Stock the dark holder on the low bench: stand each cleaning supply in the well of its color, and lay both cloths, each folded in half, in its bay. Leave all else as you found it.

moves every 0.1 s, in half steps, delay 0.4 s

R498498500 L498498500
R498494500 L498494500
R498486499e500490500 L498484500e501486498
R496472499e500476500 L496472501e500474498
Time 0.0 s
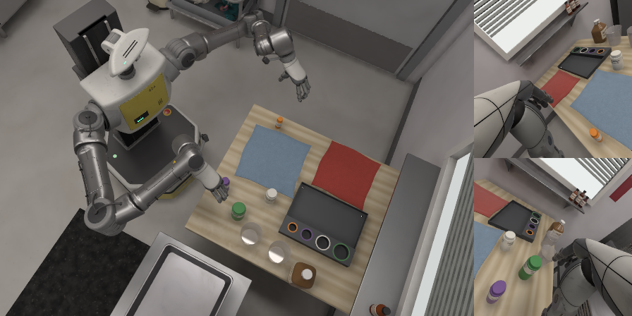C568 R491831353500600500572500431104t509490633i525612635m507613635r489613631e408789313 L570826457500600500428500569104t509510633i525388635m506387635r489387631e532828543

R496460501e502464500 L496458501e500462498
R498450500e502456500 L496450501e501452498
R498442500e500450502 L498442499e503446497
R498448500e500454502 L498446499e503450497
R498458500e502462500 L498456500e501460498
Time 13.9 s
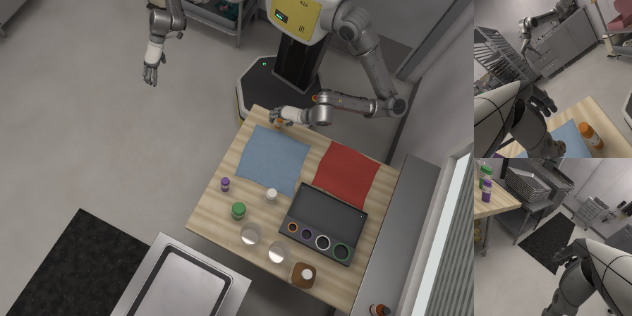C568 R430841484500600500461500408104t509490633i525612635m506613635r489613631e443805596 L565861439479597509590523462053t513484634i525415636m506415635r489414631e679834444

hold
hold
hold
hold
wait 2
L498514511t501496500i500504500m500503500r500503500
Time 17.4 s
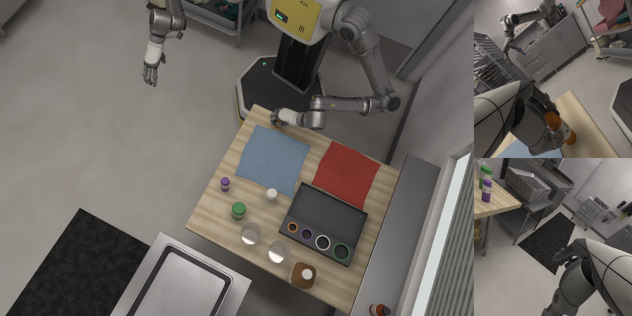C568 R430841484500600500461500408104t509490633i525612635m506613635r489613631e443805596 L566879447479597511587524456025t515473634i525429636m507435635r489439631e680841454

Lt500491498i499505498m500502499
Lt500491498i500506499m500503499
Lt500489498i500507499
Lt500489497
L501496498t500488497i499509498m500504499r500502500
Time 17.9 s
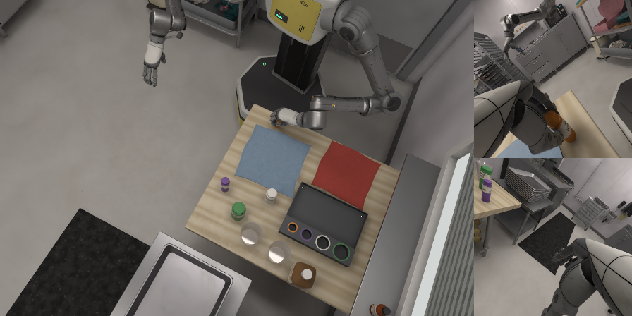C568 R430841484500600500461500408104t509490633i525612635m506613635r489613631e443805596 L566879447479597511587524456020t515469634i524430635m507436635r489438631e680841454

L503480485500494500500t500487497i498510498m500505499
L505466468500488500500t500487497i498511497
L508464438500480500500t500486497
L510468413500472500500t501485496
L511476401500466500500t501485496e502494491
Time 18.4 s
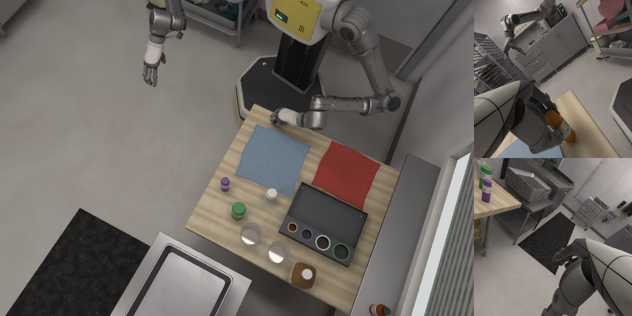C568 R430841484500600500461500408104t509490633i525612635m506613635r489613631e443805596 L566879446479597510587524457019t515469634i526430636m507437635r489438632e680841454

L512484396500464500500t501483495i499511497e497500495
L512488396498464500500t501482494i499511496m499504498e492500494
L512490394498466500500t501482494e487502491
L512490394498466500500t501482494i498512496
L512492394498464500500t500483495
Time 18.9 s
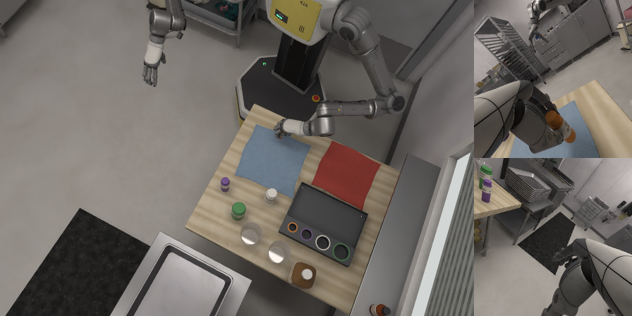C568 R430841484500600500461500408104t509490633i525612635m506613635r489613631e443805596 L568871425477597506595524479018t515469634i525431636m507438635r489439631e682838451

L510492397498464499500t500484495
L509492397498464499500t500484495
L508492395498464500500t500484495i498513496
L508492395498464500500t500483495
L508490395498464499500t500483495
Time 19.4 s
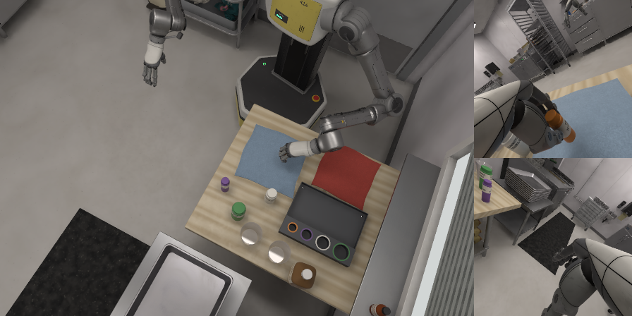C568 R430841484500600500461500408104t509490633i525612635m506613635r489613631e443805596 L571869396476597498597524510017t516468634i526430636m506438635r489439631e678838448

L506492396498464499500t500484495
L504492394498464500500t500484495e440514473
L504492394496464501500t500483495
L504492396496464499500t500483495
L504494396498464499500t499483495
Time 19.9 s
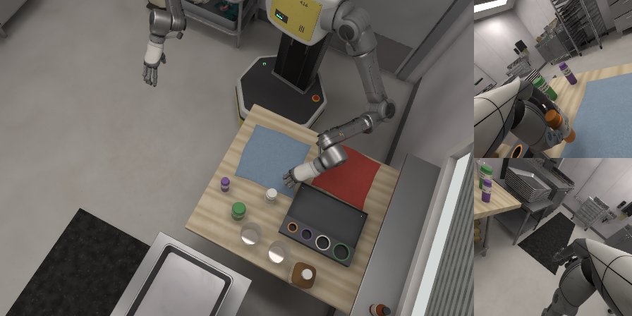C568 R430841484500600500461500408104t509490633i525612635m506613635r489613631e443805596 L573867367479597491588523541017t516468634i526430636m506438635r489439631e670839441

L504496396498464499500t499484495
L504500403498466499500t499483495m501503499
L502508421498472499500t499483495
L502514446496480499500t499483495
L502510473496488499500t499483495
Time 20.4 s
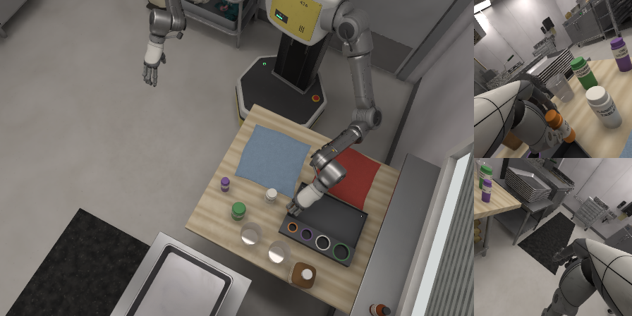C568 R430841484500600500461500408104t509490633i525612635m506613635r489613631e443805596 L574865339482597485571523567017t516468634i526431636m506438635r489439631e654840432

Lt499483495
Lt499483495
Lt499483495
Lt499483495
Lt499483495
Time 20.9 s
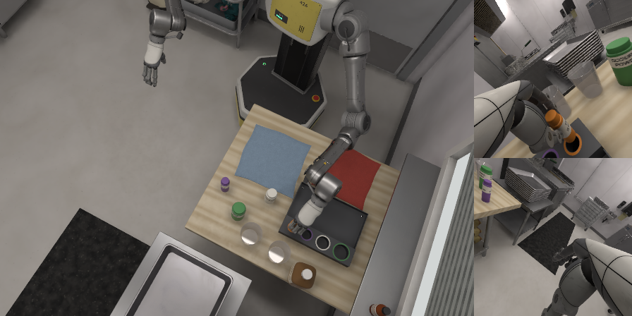C568 R430841484500600500461500408104t509490633i525612635m506613635r489613631e443805596 L575868323486597481557524579017t516468634i526431636m507438635r489439631e641838426

L500498500501500496500t499483495
L498498499507500488500t499483495
L497496497511500485500t499483495
L497494497510500483500t499483495
L500496498509500486500t499483495
L500496500t499483495i497514496
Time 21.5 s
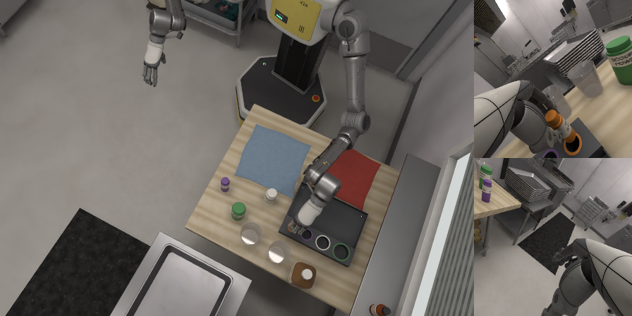C568 R430841484500600500461500408104t509490633i525612635m506613635r489613631e443805596 L575868323487597481557523579017t516468634i526431636m507438635r489439631e640838426

Lt499483495
Lt499483495
Lt499483495
Lt499483495
Lt499483495
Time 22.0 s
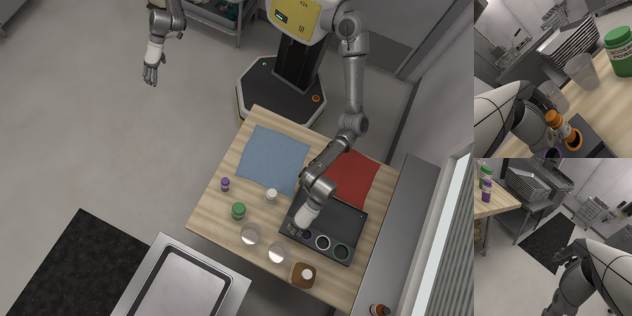C568 R430841484500600500461500408104t509490633i525612635m506613635r489613631e443805596 L575868322499599489559509580017t516468634i526431636m507438635r489439631e636833421

L499498502t498483495
Lt498483495
Lt498483495
Lt498483495m500502499
Lt498483495
L502498501t498483495
L505500503t498483495
L507502504t498483495
L505504503t498483495
L502504501t498483495
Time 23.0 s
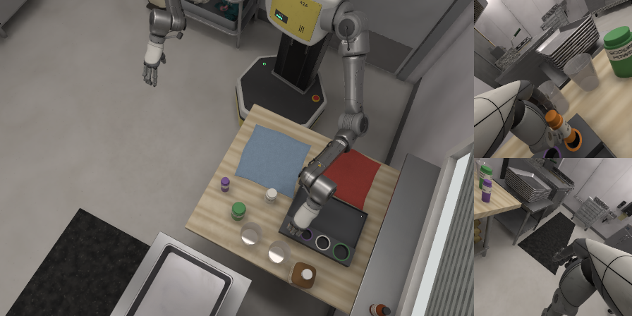C568 R430841484500600500461500408104t509490633i525612635m506613635r489613631e443805596 L574868322499599489559509580017t516468634i525431636m507438635r489439631e636833421

L500506502t498483495
L500510502t498483495
L500512502t497483495i499513496
L500516502t497483495
L500522502t497483495
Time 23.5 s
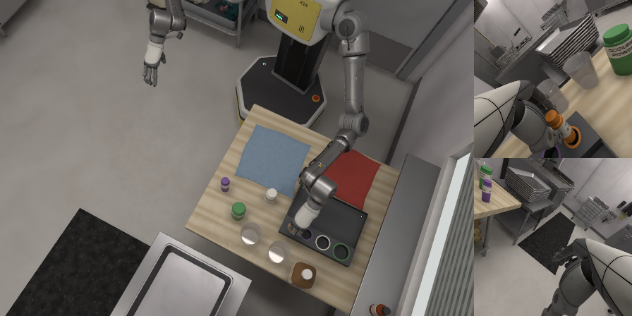C568 R430841484500600500461500408104t509490633i525612635m506613635r489613631e443805596 L575869322499599489559509580017t516468634i525431636m507438635r489439631e636833422

L500526502t497483495
L500524502t497483495
L500520502t497483495
Lt497483495
Lt497483495
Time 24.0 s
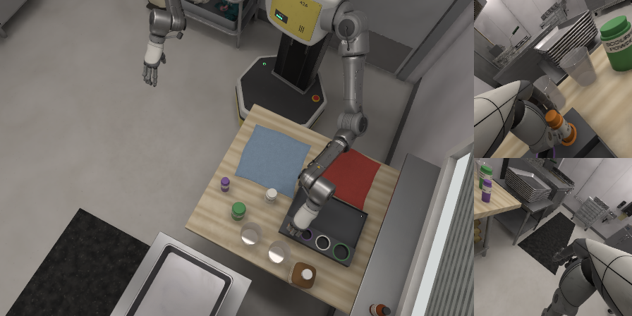C568 R430841484500600500461500408104t509490633i525612635m506613635r489613631e443805596 L575874323499599489559509580017t516468634i526431636m507438635r489439631e636835423

L500498502t497483495
Lt497483495
Lt498487496i498510497m500502500
L500500502t499496499i499503499m500501500
Lt500501500i500499500m500499500
Lr500499500
L500494502i500499500m500498500r500498500
L500472500t500501500i500499500
L494446501t500503500i500497500m500496500r500496500
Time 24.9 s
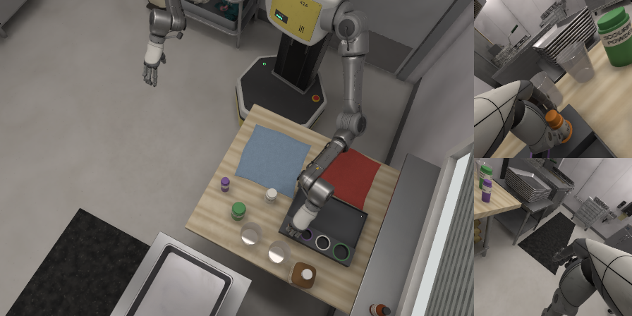C568 R430841484500600500461500408104t509490633i525612635m506613635r489613631e443805596 L575878323499599489559510580018t515469634i526430636m507438635r489439631e635836423

L469436509499500502500t499506500i500494500m500491500r500491500
L440442516497502505500t499508500i499492500m500486500r500487500
L417456522496502507500t498510500i499491500m500485501r500483500
L405468525494500508500t498511500i499490500m500486501r500485500
L398474528494500508500t498511500i500490499m500488500r500487500
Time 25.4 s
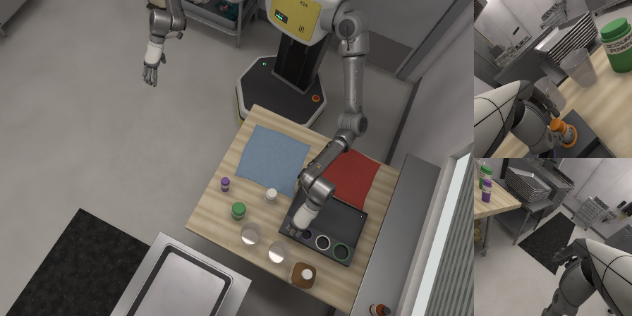C568 R430841484500600500461500408104t509490633i525612635m506613635r489613631e443805596 L574871323499599489559510580024t515472634i526427636m507435635r489436631e636835422

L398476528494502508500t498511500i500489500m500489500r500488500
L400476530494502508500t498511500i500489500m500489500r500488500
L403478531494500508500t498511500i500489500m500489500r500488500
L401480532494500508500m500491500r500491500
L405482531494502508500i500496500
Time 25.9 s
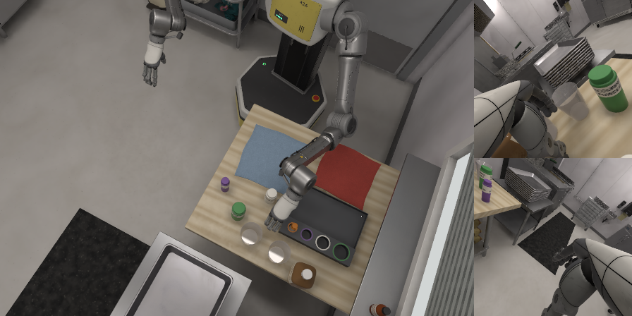C568 R430841484500600500461500408104t509490633i525612635m506613635r489613631e443805596 L550861329492598484559517579057t512487634i525413635m507413636r489414632e625835422

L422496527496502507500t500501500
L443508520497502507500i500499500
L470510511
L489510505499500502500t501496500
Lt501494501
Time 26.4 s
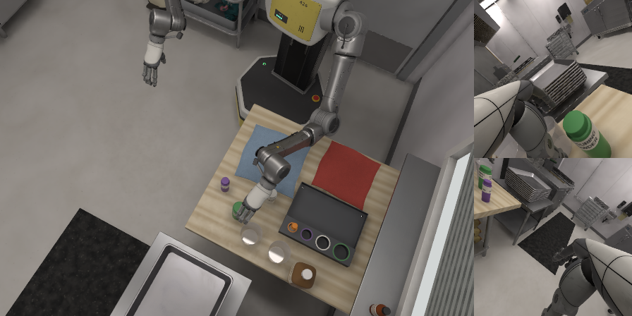C568 R430841484500600500461500408104t509490633i525612635m506613635r489613631e443805596 L523856336485597479558526577083t510499634i525400636m507400636r489399632e608837425

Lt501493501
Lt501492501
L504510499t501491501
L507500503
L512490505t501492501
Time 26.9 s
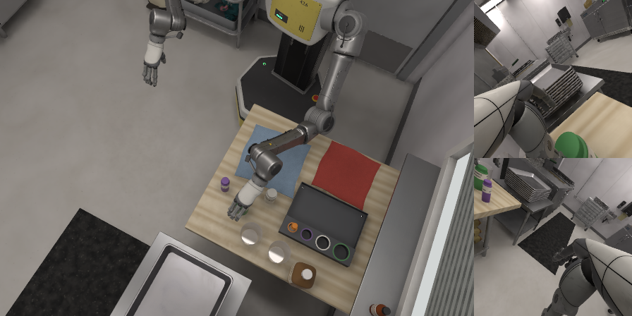C568 R430841485500600500461500408104t509490633i525612635m506613635r489613631e443805596 L517856339484596479558526577087t510503633i525399636m507399636r489399632e602836426

L517488512
L523496519
L523508519t500502500
L518512516t499504500
L511510510t499505500
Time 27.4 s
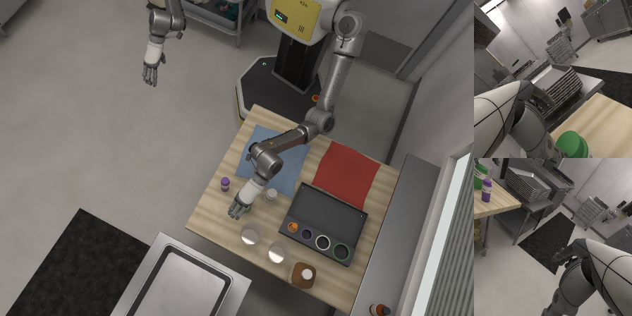C568 R429841484500600500461500408104t509490633i525612635m506613635r489613631e443805596 L517854340484596479558527577079t511495634i525399636m507399636r489399632e603837426

hold
hold
hold
L502498501
hold
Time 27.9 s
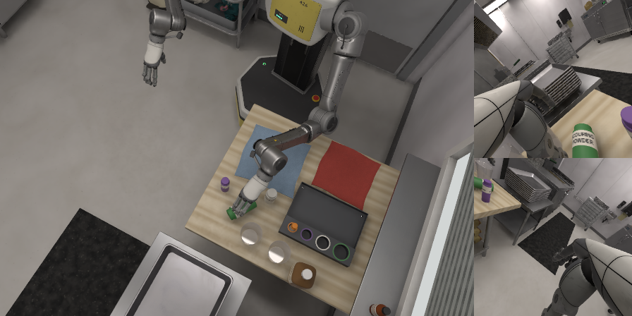C568 R430841484500600500461500408104t509490633i525612635m506613635r489613631e443805596 L521856343483596478558528577082t511498634i525399636m507399636r489399632e607841429

L504498501
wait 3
L506498501 B500500499
L516498496500498500500 B501499497
L525498494 B502497495
L535498492500496500500 B503495493
L547498489500496500500 B504493490
L558498486500496500500 B504491487
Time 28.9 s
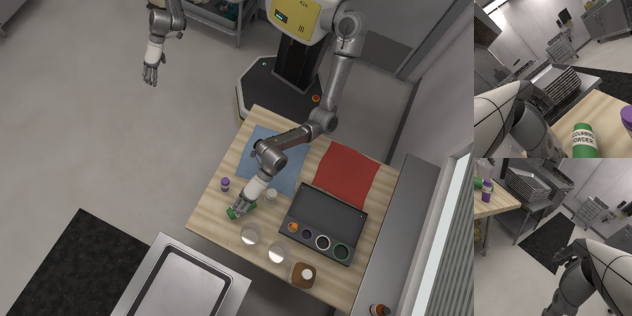C568 R429841485500600500461500408104t509490633i525612635m506613635r489613631e443805596 L522856344483596478558528577083t510499634i525399636m507399636r489399632e608841429

L566500484500494500500 B505490485
L576498482500492500500 B506489483
L584498480500492500500 B506488481
L588498479500492500500 B507487480
L592498480500492500500 B507486479
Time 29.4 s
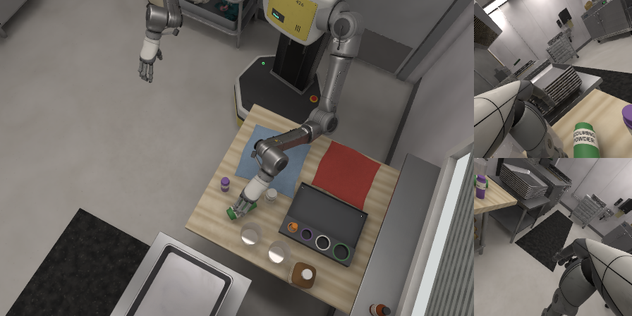C568 R424841490500600500458500409104t509490633i525612635m506613635r489613631e441805601 L522856343483596478558528577083t510499634i525399636m507399636r489399632e608843429

L595500477500490498500 B508486478
L597500477500490498500 B508486478
L595498477502492500500 B507486478
L595498477502492500500 B507486479
L592496480500492500500e562494502 B507486479
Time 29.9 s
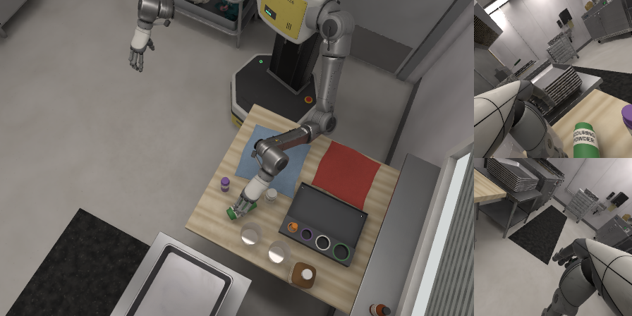C568 R413841504500600500452500412104t509490633i525612635m506613635r489613631e438805613 L522856343483596478558528577083t510499634i525399636m507399636r489399632e607845430

L586500480500492500500 B507487480
L580500481500492500500 B507488481
L574498482500492500500 B506489483
L564498485500494500500 B505491485
L556498487500494500500 B504492488
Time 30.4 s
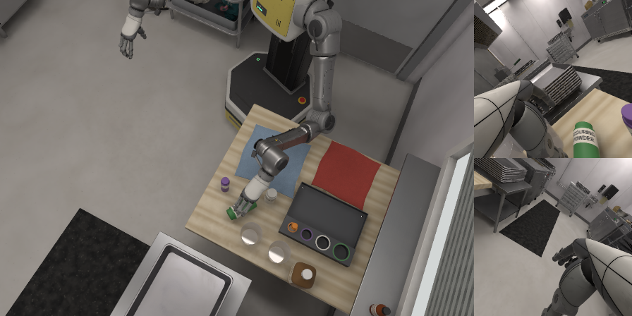C568 R402841520500600500445500416104t509490633i525612635m506613635r489613631e435805627 L523856344483596478558528577083t510499634i525399636m507399636r489399632e606844431

L545498489 B503493490
L533500492500498500500 B503495492
L521498495500498500500 B502497495
L512500497
hold
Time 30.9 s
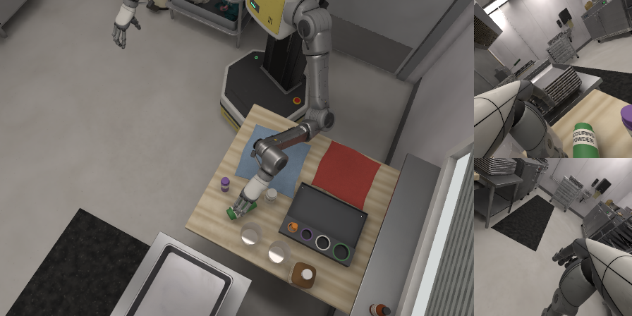C568 R394841533500600500440500420104t509490633i525612635m506613635r489613631e434805638 L522856344483596478557528577083t510499634i525399636m507399636r489399632e605843432

hold
hold
hold
L495502503499484496500
L489506507499470494500
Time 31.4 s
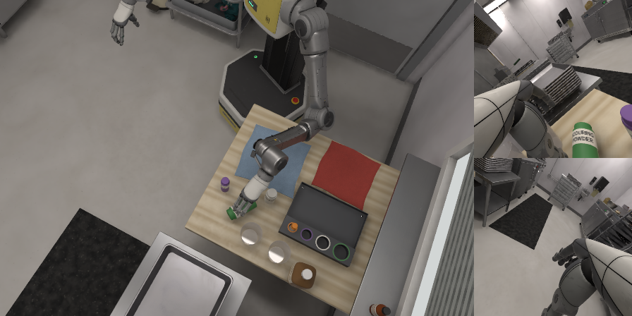C568 R392841536500600500439500421104t509490633i525612635m506613635r489613631e433805640 L522856344483596478558527577083t510499634i525399636m507399636r489399632e604843433

L484508510498464492500
L483510508498462492500
L485512508500462492500
L485512506500464490500
L484512504500464490500
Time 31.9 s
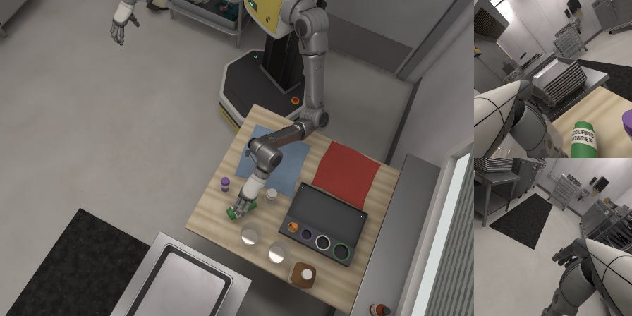C568 R392841536500600500439500421104t509490633i525612635m506613635r489613631e433805640 L521857344489596476547526584083t510499634i525399636m507399636r489399632e600845434

L486514503500462492500
L488514501502462491500
L489512496502464491500
L490512494502464491500
L492514494504462491500
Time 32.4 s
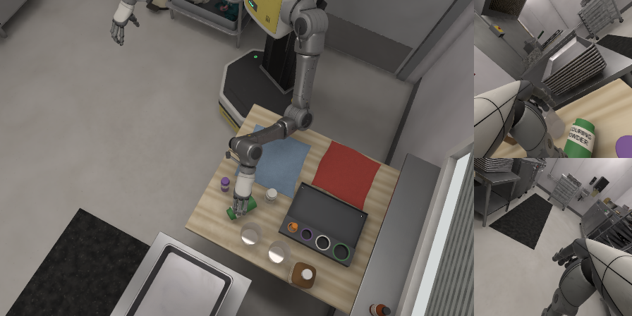C568 R392841536500600500439500421104t509490633i525612635m506613635r489613631e433805640 L518861345504597475518524596083t510499634i525399636m507399636r489399632e583850437

L493512489504462491500
L495512487504464493500
L497512486504464493500
L496514484504464493500
L496518484504466493500
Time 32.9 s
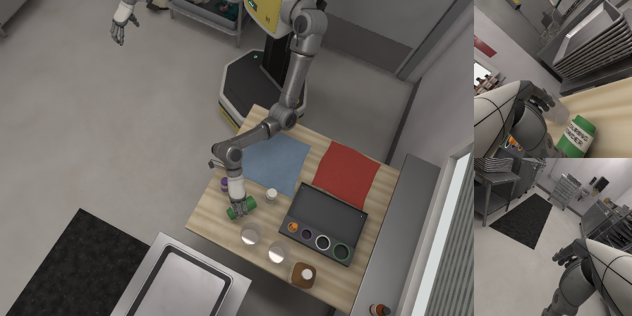C568 R392841536500600500439500421104t509490633i525612635m506613635r489613631e433805640 L516865344519597483485520597083t510499634i525399636m507399636r489399632e566847436

L497520488505468495500
L499512494501480498500
hold
hold
L507518503500502500500t500501500i500501500m500501500r500501500
